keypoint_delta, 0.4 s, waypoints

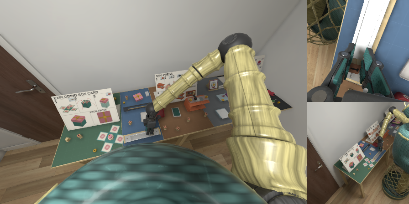R -33 753 317, -11 97 -21, -25 17 95, 21. Base. Camera 818, 0 78 62, 100 0 0

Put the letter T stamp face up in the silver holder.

R503509500498500506500498497 B500500500
